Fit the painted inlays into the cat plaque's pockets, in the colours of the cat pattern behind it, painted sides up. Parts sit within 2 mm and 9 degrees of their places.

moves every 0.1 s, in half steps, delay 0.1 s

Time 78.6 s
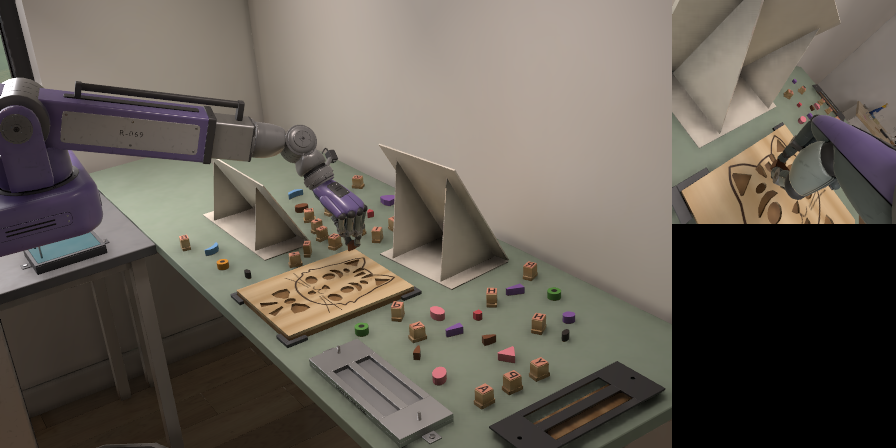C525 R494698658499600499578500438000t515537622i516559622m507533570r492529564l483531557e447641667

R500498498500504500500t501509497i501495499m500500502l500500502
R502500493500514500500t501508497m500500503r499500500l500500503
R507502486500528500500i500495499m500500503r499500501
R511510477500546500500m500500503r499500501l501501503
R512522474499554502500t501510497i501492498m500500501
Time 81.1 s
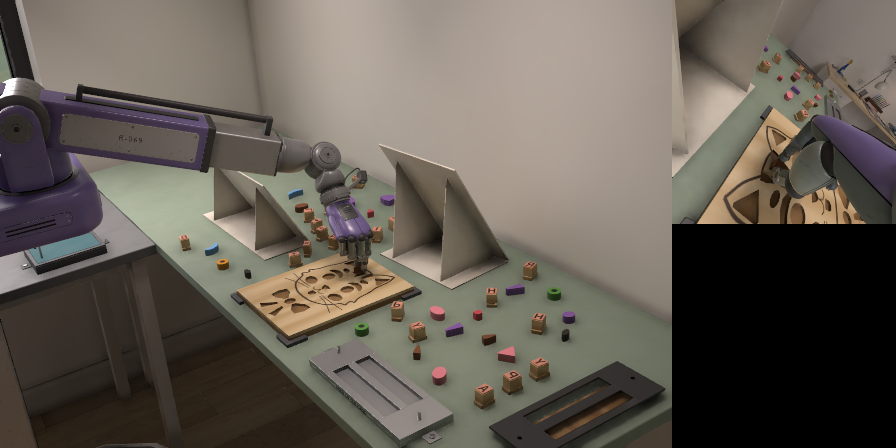C525 R497710653498600499548500412000t515538622i516560622m507533575r492530568l483531560e459652670

R500510498i502488497m500500496r500499496
R500508498l501500499
hold
hold
Rt501511496i501491498
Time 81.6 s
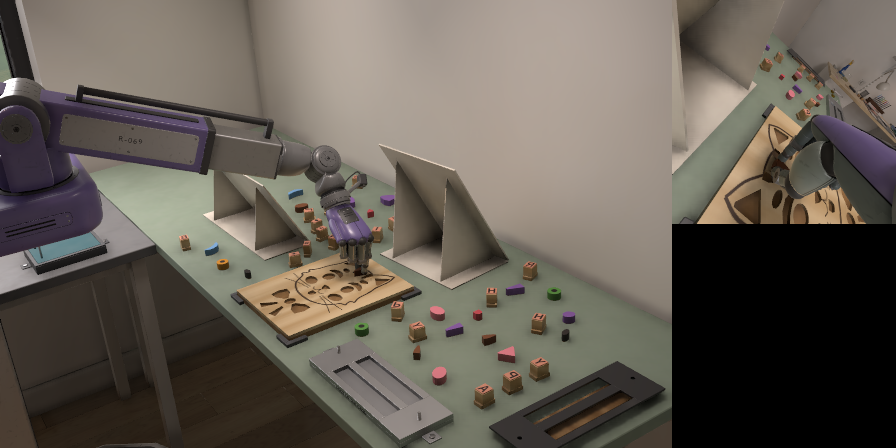C525 R497712653498600499549500413000t515538622i516560622m507533570r492529564l483531557e459653670

R498500500t501510497i501492498
Rt500504498i500496499
Rt500500499i501500500r500500501l500500501
R500498500501500498500t500499500i500501500r500500501l500500501
Rr500500499l501500500
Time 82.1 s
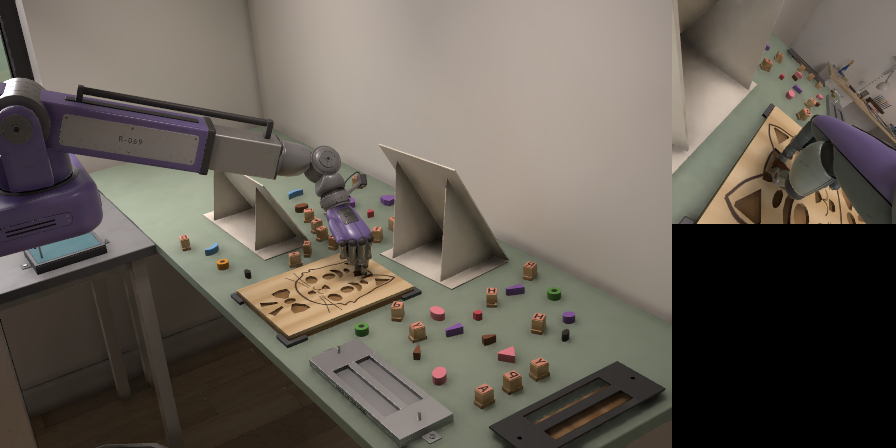C525 R497712653498600499549500413000t515536622i516561622m507533570r492529565l482531557e458653670

Rt500499500i499501500r500500499l500500499
Rt501498500i500502500
R498484499500500502500t500494500i499505501m500500503r500500502l500500502
R499464502t500491500i499508501m500502505r500499505l501499505
R500446525500496500500t499490500i499510501m500502507r499501509l500500506
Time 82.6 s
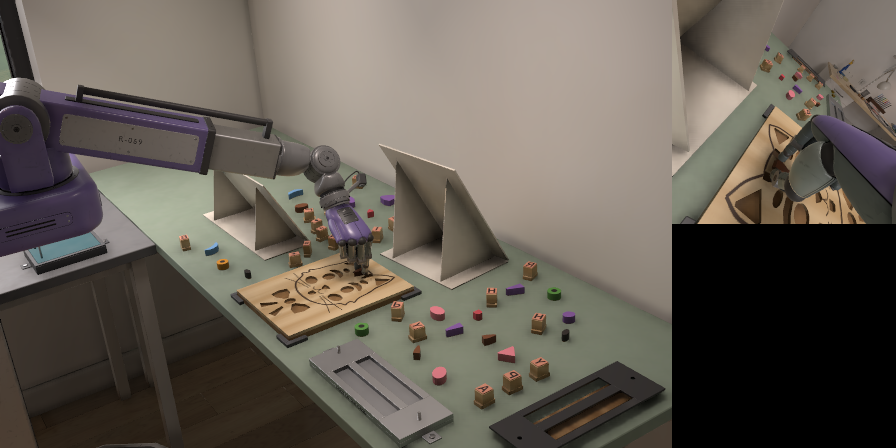C525 R497710653498600499548500413002t515532622i515565623m507533572r492529566l482530558e458650670

R502436557498490500500t500489499i500510500m499502511r499502508l500501509
R501448593498486500500t500489500i500510500m499500508r499501505l500502507
R503470617500482498500t500491500i500508500m500501504r500501503l500501504
R506488630501480498500i500504500m500501503r500501503l500501502
R511496635502480500500m500501503l500501502
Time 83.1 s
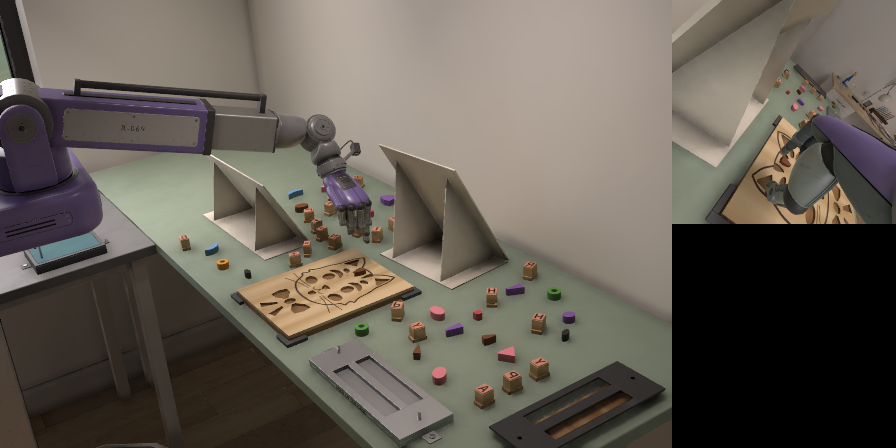C525 R498698675499600498558499419026t515517622i515579623m506535583r492530576l482531567e457642689

R521498631502482500500l500501503
R533498630502482500500m500501502
R542498626502480501500
R544498625502478501500l500500501
R542498626504474499500
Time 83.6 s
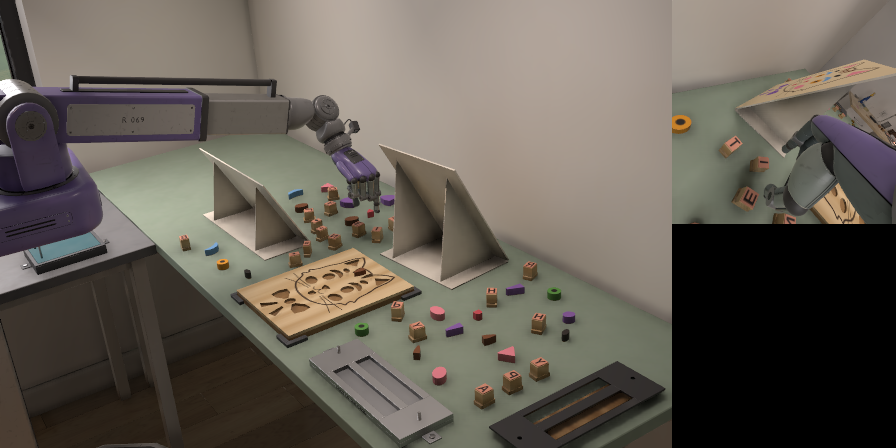C525 R505698709499600498571500430028t515515622i515580623m506537587r491531578l482532570e464642716

R536500627504468499500
R532504626504466499500
R529508625504464499500
R525518607503468497500
R520528586503474497500
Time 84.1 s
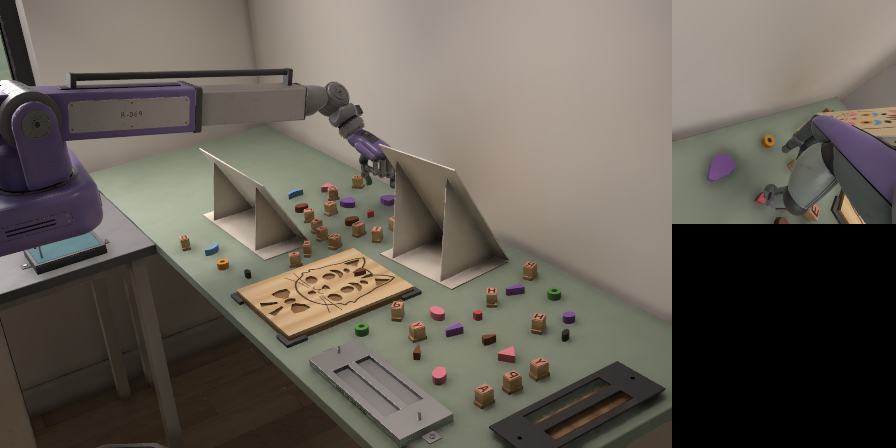C525 R514699742499600499588500453028t515515622i515580623m506537587r491531578l482532570e469644739

R511534553502484500500
R506534523502492500500
R503524503
hold
R499500496
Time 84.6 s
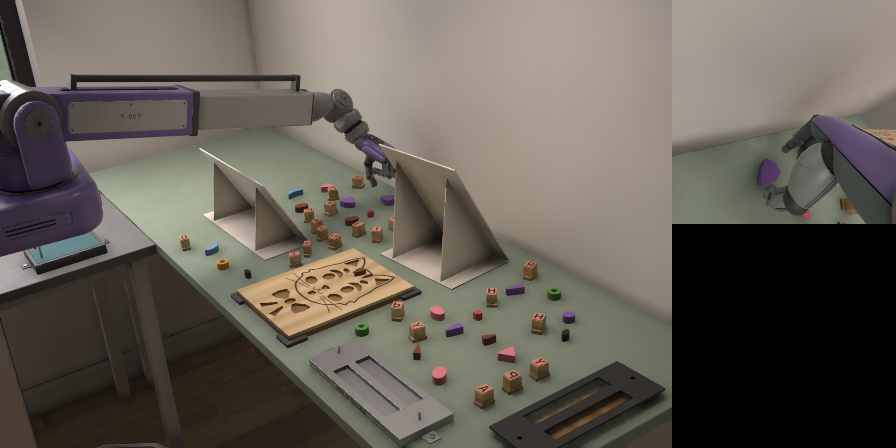C525 R517707753500600500592500462028t515515622i515580623m506537587r491531578l482532570e471651744

hold
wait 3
R499496496
hold
hold
R501514496
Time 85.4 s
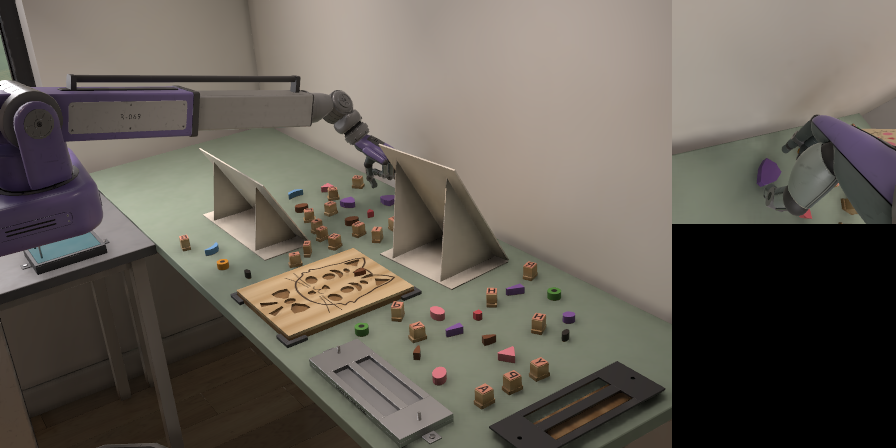C525 R516707752500600500592500462028t515515622i515580623m506537587r491531578l482532570e471651744

R501532496
R499540496
R500532498
R500518498
hold
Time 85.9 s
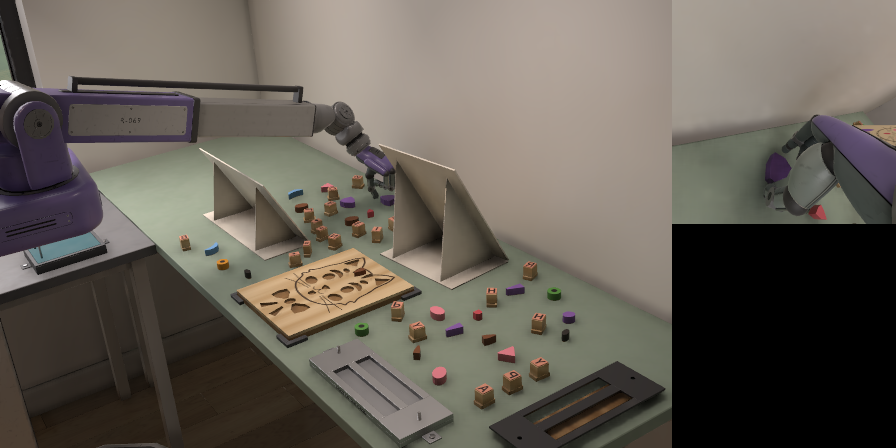C525 R517715752500600500592500462028t515515622i515580623m506537587r491531578l482532570e471658744

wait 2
Rt500503500i500502500
Rt500506500i500498500
Rt500509500i500494500
Rt500502500i500493500
Ri500494500
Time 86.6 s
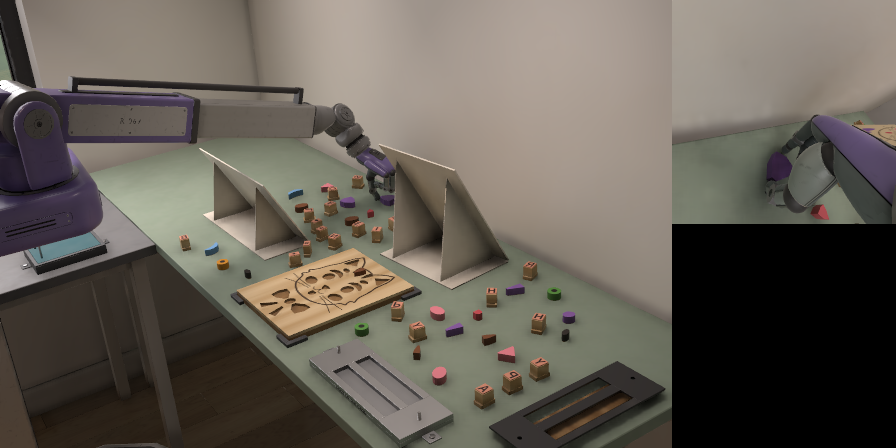C525 R517715752500600500592500462020t515521622i515576623m506537587r491531578l482532570e471658744

Rt500500499i500496500
Rt500503500i500497500
Rt500501500
Rt501504499i501491499m500499499r500500499
Rt501506499i501489499m500498496r500499496l501500497
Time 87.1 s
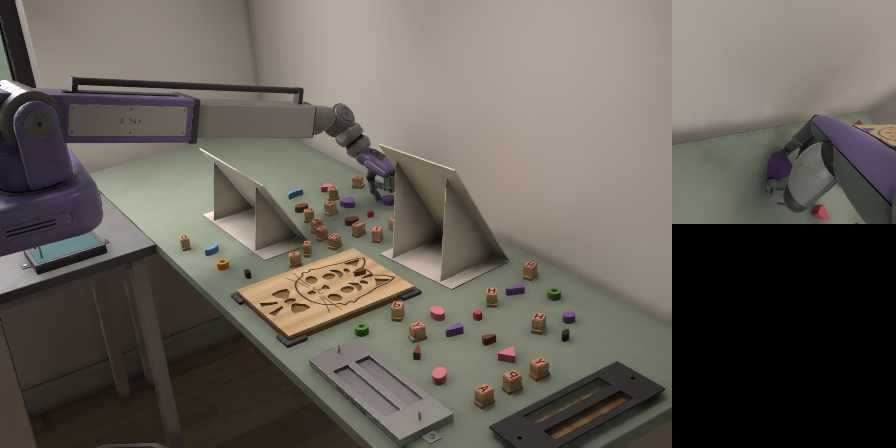C525 R517715752500600500592500462019t515521622i515572623m506537587r491531578l482532570e471658744

Rt500504499i500493499l501499496
Rt500505499m500498496r500499496
Rt500505499m500499496r500499496l501500497
Rm500499496r500499496l501500498
Rt500504499i500496499
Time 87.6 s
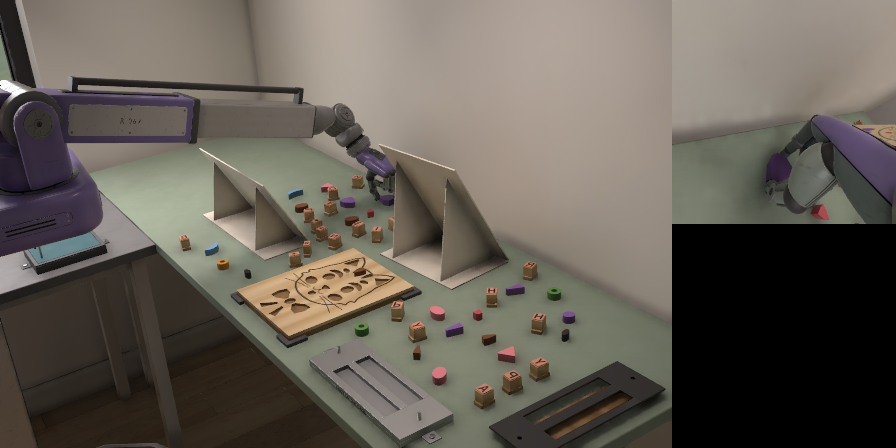C525 R517715752500600500592500462017t515519622i515569623m506534581r492530573l482531565e471658744

R499486496t500503500i500497500m500500499r500500499l501500501
R497468497500498500500m500500501r500501500
R493446487500492500500t501509498i501494499
R484424471500482500500t501510498i501492499m500500498r500500497l501500499
R472426447500468500500t500506498i501494499m500499497r500499496l501500498
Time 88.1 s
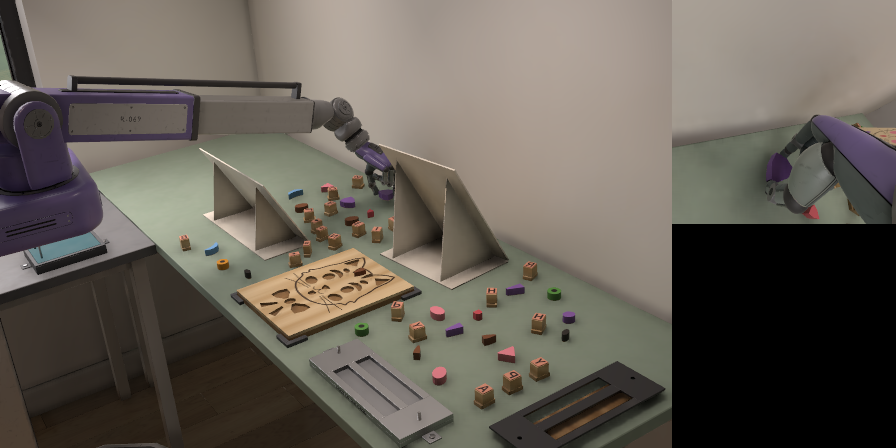C525 R516708751500600500594500466017t515520622i515569623m507534580r492530573l483531565e469649739

R458448422500450500500t500508498i501492499m500499497r500499496
R449470404500438500500t500510498i501490499m500499496r500499496l501500497
R445486396500434500500t501514497i502488498m500499496r500499496l501500497
R445496394500432500500i502487498m500499496r500499496l501500497
R445500396500432502500t501509498i501490498m500500496r500500496l500500497
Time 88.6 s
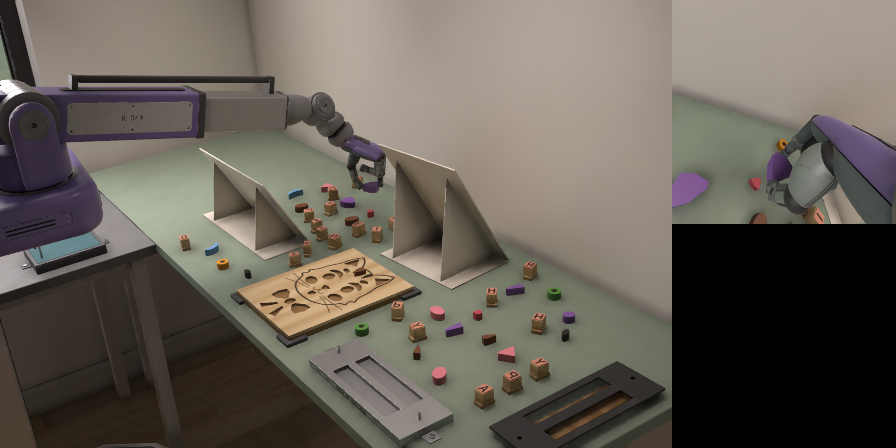C525 R504698729500600499599500515015t514521622i515569623m507533574r492529567l483531560e455642704

R445500394500432502500t501508499i501492499l500500499
R446500394502432501500t501507499i501493499m500500499r499501498
R445498394502432501500t501512497i501489498l501500501
R445498398500432500500t501509498i501490498r499501498l501500500
R445500396500432500500i501491499m500500499
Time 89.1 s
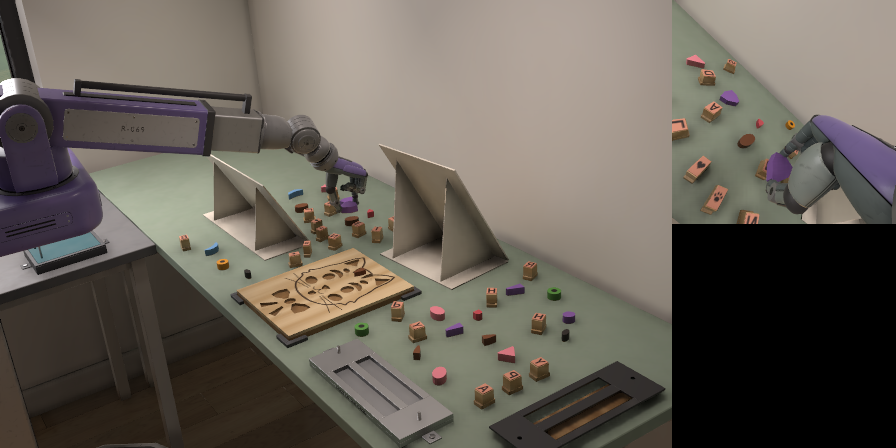C525 R490698702501600499572500569015t515521622i515569623m507533572r492529565l483531558e448641670

R445500398500432502500t501512497i502488498r500500498
R445500396501432504500t501513497
R445500396499430502500t501511498i501488498m500500499
R445500396499430502500t501510498i501489498l501500500
R445500398499432504500t501513498i501488498
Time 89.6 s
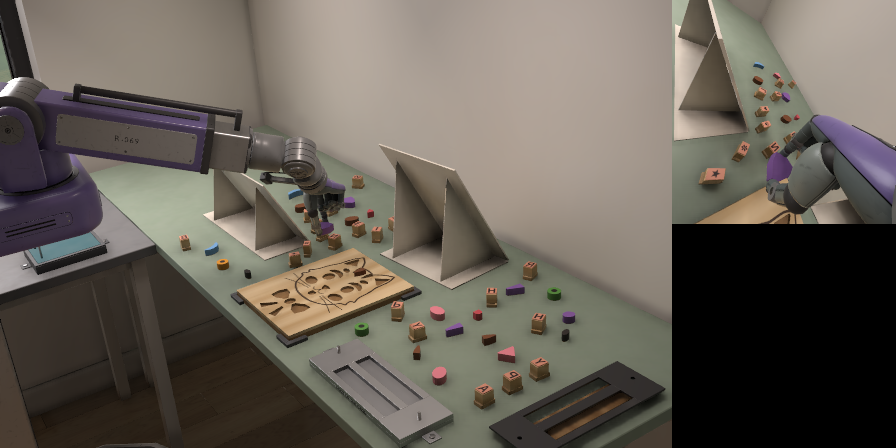C525 R475698675503600500519499598015t515521622i515569623m507533570r492529564l483531557e448641643

R445502398499432504500t501513497
R445502396499432502500
R445504396497432503500t501510498
R448512400497434505500t500508498i501490498
R456526416497444505500t500507499i501492499m500500501
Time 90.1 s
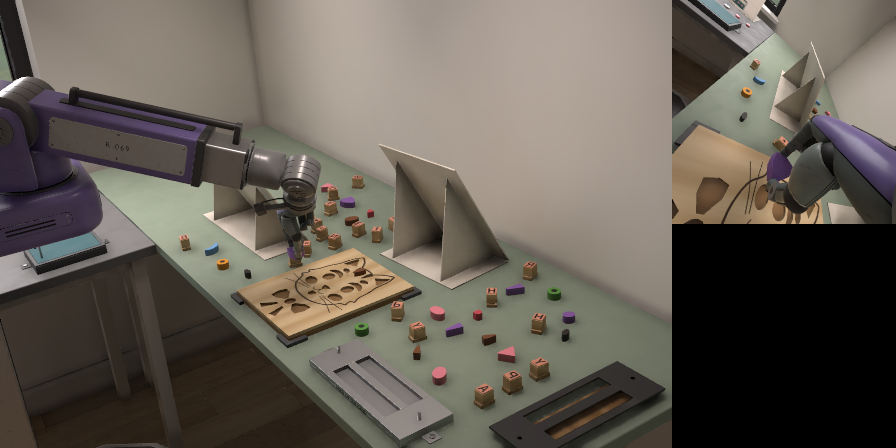C525 R461699649503600501460500592015t515521622i515569623m507533570r492529564l483531557e450642625

R468546440497460505500t500506499i501493499m500500502r499501500l501500502
R483550465497476503500t501512497i501489498
R494544485t501513497i501487498l501500501
R499528496t501514497m500500499r500500498
Ri502487498
